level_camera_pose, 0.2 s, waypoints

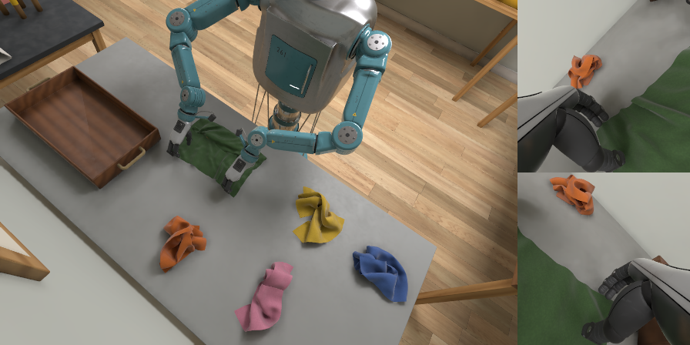R -189 964 613, 0 100 0, -57 0 -82, 52, tips 15 13 125, 21 80 126, 4 80 125. L 19 963 477, 0 100 0, 60 0 80, 52, tips 15 -13 124, 21 -80 125, 4 -80 125. Base. Camera 1792, 10 87 48, 99 -12 0
R453741403500600500443500418052t500500500i500500500m500500500 L505741369500600500560500580052t500500500i500500500m500500500 B500500500

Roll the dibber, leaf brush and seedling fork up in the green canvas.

R453744404500600500444500417052 L505743369500600499560501580052
